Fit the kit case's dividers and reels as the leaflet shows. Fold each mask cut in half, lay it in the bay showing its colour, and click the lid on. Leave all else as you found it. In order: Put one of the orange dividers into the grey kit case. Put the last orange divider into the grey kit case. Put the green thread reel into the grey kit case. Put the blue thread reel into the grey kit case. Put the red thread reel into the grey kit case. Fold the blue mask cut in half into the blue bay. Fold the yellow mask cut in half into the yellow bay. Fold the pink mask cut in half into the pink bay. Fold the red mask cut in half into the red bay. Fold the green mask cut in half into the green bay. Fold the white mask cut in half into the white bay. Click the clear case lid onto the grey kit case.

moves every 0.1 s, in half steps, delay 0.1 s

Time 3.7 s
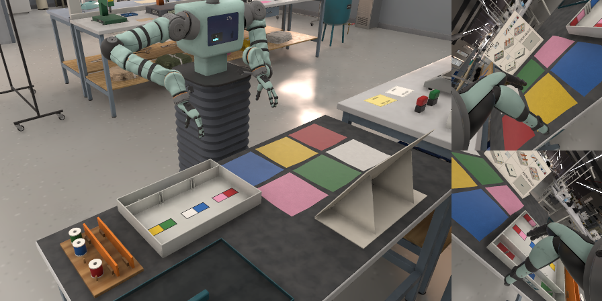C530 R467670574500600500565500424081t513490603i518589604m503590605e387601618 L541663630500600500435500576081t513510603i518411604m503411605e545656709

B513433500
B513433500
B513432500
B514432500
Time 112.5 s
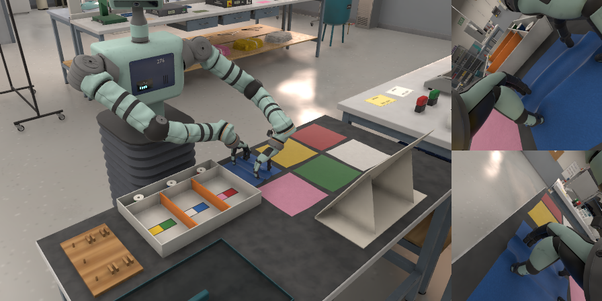C530 R515713593502600501576498564046t512508604i517566605m504567605e441647536 L537713568499600500577501564048t512495605i518439605m504430605e530654646

Rm500496500 Lt501488499i500502500m500503499
Rt501512499i500497500 Lt501488499m500503499
Rt501512499i500497500m500497500 Lt501488499i500502500m500503500
Rm500497500 Lt501488499i500503500m500503500
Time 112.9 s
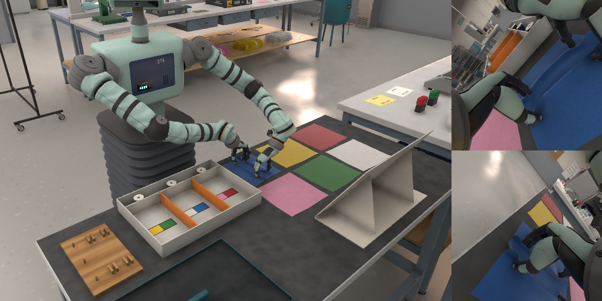C530 R515713593502600501576498564038t512512604i517562605m504563605e441647536 L537713568499600500577501564042t512491604i518441605m504433604e530654646

Rt501508500i500499500 Lt501488499i500503500m500503500
Rt501505500 Lm500503500
Ri500501500 Lt501492500m500503500
Rt501504500 Lt500495500
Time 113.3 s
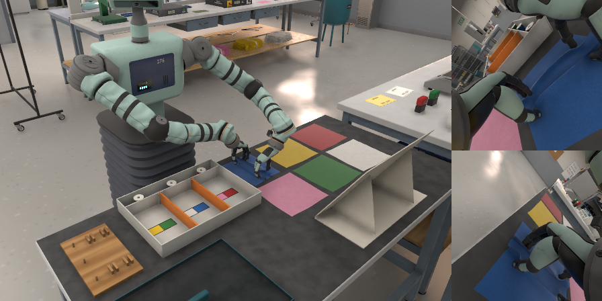C530 R515713593502600501576498564034t512514604i517561605m504560604e441647536 L537713568499600500577501564034t513486604i518444605m504436605e530654646

Rt501503500 Lt500496500
Ri500501500
Rm500500501 Lt500497500i500499500
Rt501504500 Lt500495500m500501500
Rt501510499i500496500m500498500 Lt501489499i500504500m500503500
Rt502517497i500491499m500495499 Lt501483497i500508498m500505499
R498500500t502521495i500489498m500494498 Lt502479495i499510497m500506498
Rt502521495i500491498m500494498 Lt502479495i499509497m500507498
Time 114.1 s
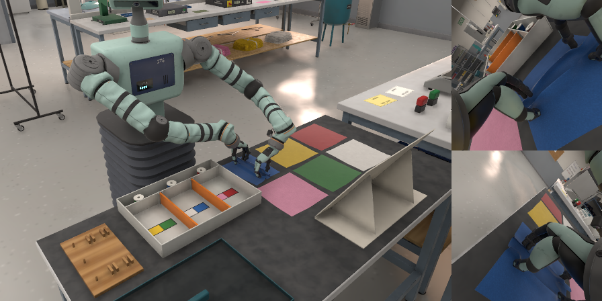C530 R515713593502600501576498564025t513520604i517557605m504557605e441647536 L537713568499600500577501564025t513481604i518449604m504440604e530654646

Rt501513497i500493498m500494499 Li500506498m500506499
Rt500504500i500496500 Lt500493498i500503500m500504500
Rt499497502i500500501m500498501 Lt500500501i500501501m500502501
Rt499495502 Lt499503501i500500501
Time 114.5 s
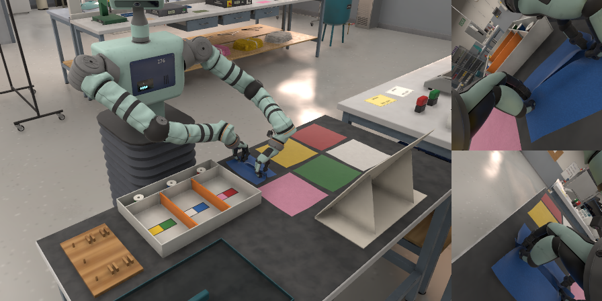C530 R515714593502600501576498564002t514536600i517549603m504551603e441647536 L537714568498600499577502564005t514467601i517454602m504445603e530654646

Rt499495502m500499501 Lt500505502i500499501m500501501
Rt500495502i500502501 Li500498501
Rt500496502i500502501 Lt500505502
hold
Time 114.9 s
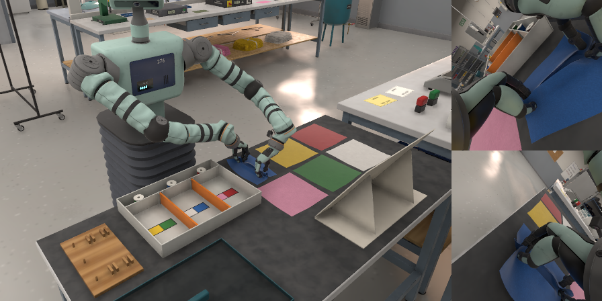C530 R515713593502600501576498564008t513530603i517551604m504551604e441647536 L537714568498600499577502564009t514471602i517453604m504446604e530654646

Rt500501500i500499500m500499500 Lt500501501i500500501m500501501
Rt501506499i500496499m500497500 Lt500495499i500504499m500503500
Rt501507498i500495499m500497499 Lt501488496i500509497m500506499
Rt501505498 Lt501487495i500509496
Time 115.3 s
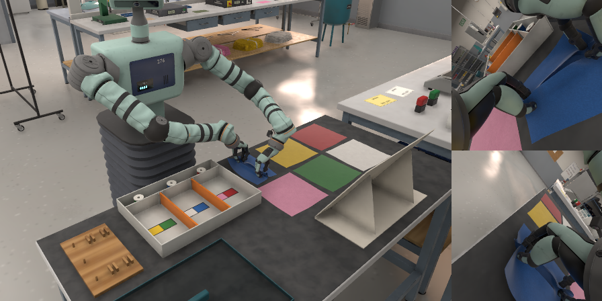C530 R515713593502600501576498564005t513532603i517549604m504550605e441647536 L537714568498600499577502564007t513470603i517454604m504446605e530654646

Rt500501500i500499500m500498500 Lt501491497i500507498
R498498500t500498501i500501501 Lt501494498i499505498
Rt499496502i500502501m500500501 Lt500497499i499504499m500501500
Lt500499500i499503499
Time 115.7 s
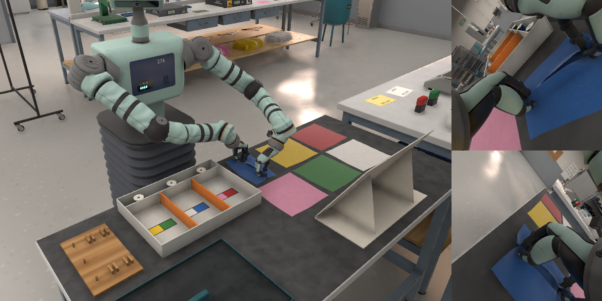C530 R515713593502600501576498564002t513533603i517548604m504547604e441647536 L537714568498600499577502564001t513467602i517455604m504451604e530654646

Lt500501501i500502500m500499501
Lt500502501i500501500
Lt500503501
Rt500498501 Lt500503501i500500501
Li500499501
Rt500497501 Lt500503502m500499501
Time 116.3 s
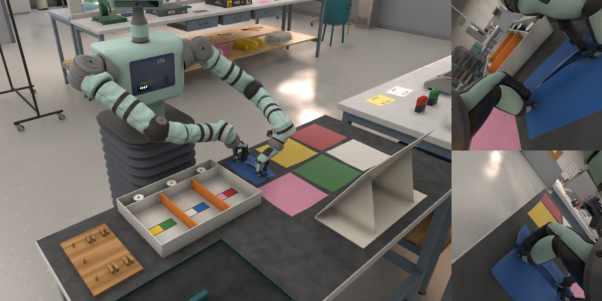C530 R515713593502600501576498564004t513532604i517549605m504548605e441647536 L537714568498600499577502564003t513468603i517456604m504451604e530654646

Lt500503501
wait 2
Rt500501500i500499500m500499500 Lt500499500i500501500m500501500
Rt500506498i500496499m500497499 Lt501494498i500505498m500503499
Rt501511495i500492497m500495498 Lt501489496i500508496m500505498
R498498500t501513495i500491497m500495498 Lt502487495i499509496
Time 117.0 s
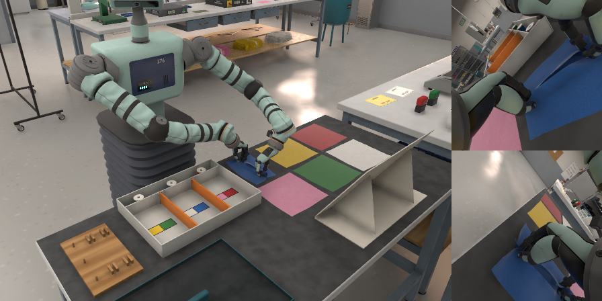C530 R515713593502600501576498564000t513534603i517547604m504546604e441647536 L537713568498600499577502564002t513468603i517457605m504452604e530654646

hold
hold
hold
Rm500498499 Lt502488496
Ri499492497 Lm500503499
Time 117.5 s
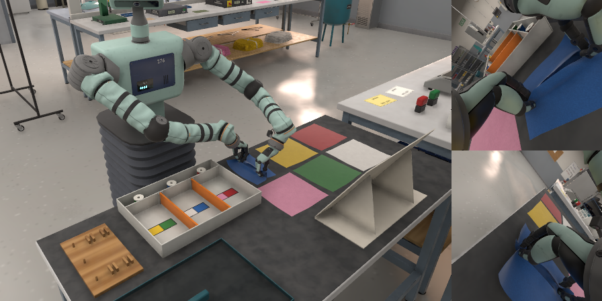C530 R515713593502600501576498564000t513537602i518546604m504543603e441647536 L537713568498600499577502564000t512468603i517457605m503454604e530654646

hold
Li500510496
Rt501510496m500498500
hold
R498496500 L500500500t502487495
R498494500m500497499 L500496500m500503499
R498490500 L498492500
R498486500 L498488498
R496484500 L498484500
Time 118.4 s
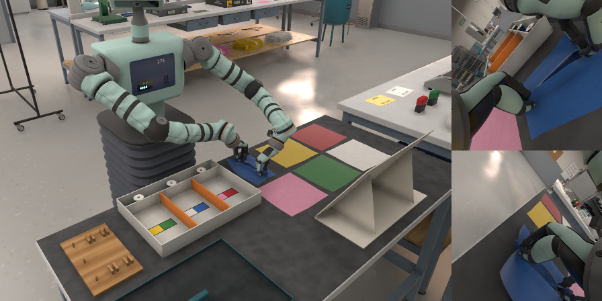C530 R516712593502600501577498564000t513537602i518546604m504541603e441647536 L537713568498600499577502564000t512468603i517456605m503454604e530654646

R494482500i499491497 L498480500
R496480500 L496480500
R498480500 L498480500
R498480500500500502500t502510496 L500480500
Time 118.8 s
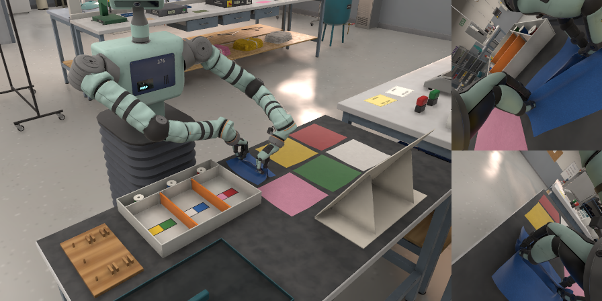C530 R515709593502600501576498564000t513537602i518545605m504541603e441645534 L537710568498600499577502564000t512468603i517456605m503454604e531652647

R498480500e510482493 L498480500498500500500
R496482500e511478491 L496482500
R496486500m500499500e510480493 L498484500
R496488500e506486498 L498486500
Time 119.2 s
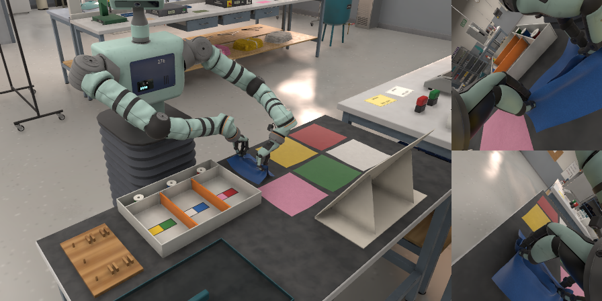C530 R515706593501600501577498564000t513537602i518545605m504541603e443642532 L537706568498600498576502564000t512468603i517456605m503454604e532651648

R496490500t502511496 L498490500
R498492500m500498499
Ri499491496
hold
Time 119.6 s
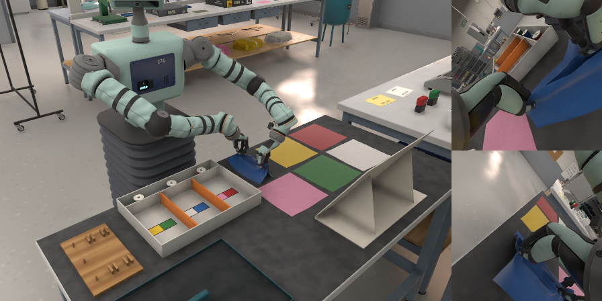C530 R515704593501600501576498564000t513538603i518546605m503541604e444640532 L537704567498600498576503564000t512468603i517456605m503454604e533650648

Ri499490496
hold
hold
Rt502511495
Rm501498499
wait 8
R496492500 L496492500
